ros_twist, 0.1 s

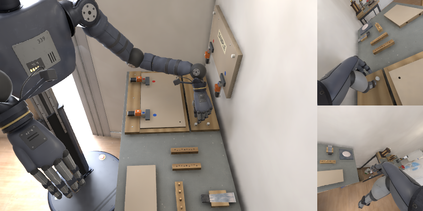R 505 -193 1301, 0 0 -100, 100 0 0, 96, tips 15 -12 123, 21 106 124, 4 106 125, -13 107 122, -28 104 102. L 512 417 925, -1 0 -100, -78 63 1, 12, tips 15 -28 124, 15 -66 126, 7 -43 74, -10 -40 66, -21 -39 59. Base. Camera 847 -263 1783, -44 53 -72, 77 63 -1

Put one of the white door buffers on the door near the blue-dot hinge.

right_twist: {linear: {x: 0.000, y: 0.000, z: 0.000}, angular: {x: 0.00, y: 0.00, z: 0.00}}
right_gripper: {position: 0.096}
right_thumb: {thumb_x: 0.000, thumb_y: 0.000, thumb_z: 0.000}
right_index: {index_x: 0.000, index_y: 0.000, index_z: 0.000}
right_middle: {middle_x: 0.000, middle_y: 0.000, middle_z: 0.000}
right_ring: {ring_x: 0.000, ring_y: 0.000, ring_z: 0.000}
right_little: {little_x: 0.000, little_y: 0.000, little_z: 0.000}
left_twist: {linear: {x: 0.000, y: 0.000, z: 0.000}, angular: {x: 0.00, y: 0.00, z: 0.00}}
left_gripper: {position: 0.013}
left_thumb: {thumb_x: 0.000, thumb_y: 0.000, thumb_z: 0.000}
left_index: {index_x: 0.000, index_y: 0.000, index_z: 0.000}
left_middle: {middle_x: 0.000, middle_y: 0.000, middle_z: 0.000}
left_ring: {ring_x: 0.000, ring_y: 0.000, ring_z: 0.000}
left_little: {little_x: 0.000, little_y: 0.000, little_z: 0.000}
cmd_vel: {linear: {x: 0.000, y: 0.000}, angular: {z: 0.00}}
